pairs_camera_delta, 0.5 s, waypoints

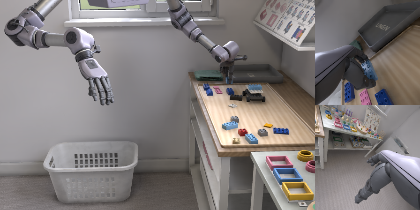R -205 -30 1505, 1 94 34, 67 24 -70, 96, tips 15 -12 123, 26 105 124, 5 106 125, -16 106 122, -40 102 103. L 405 -143 2373, 1 94 34, -4 34 -94, 57, tips 14 -12 124, 24 -84 125, 5 -84 125, -11 -40 59, -27 -38 54. Base. Camera 732, -1 -94 -34

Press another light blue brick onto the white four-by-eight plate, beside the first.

R: position x=+0 y=+0 z=+0 | L: position x=+24 y=-22 z=-48 rotation rx=+0.0 ry=+18.9 rz=+7.2 grip=-15 thumb thumb_x=+4 thumb_y=-43 thumb_z=-13 index index_x=-2 index_y=+23 index_z=-3 middle middle_x=+0 middle_y=+23 middle_z=-6 ring ring_x=+0 ring_y=-2 ring_z=-4 little little_x=+0 little_y=-1 little_z=-2 | base forward=+0 left=+0 turn_left=+0.0
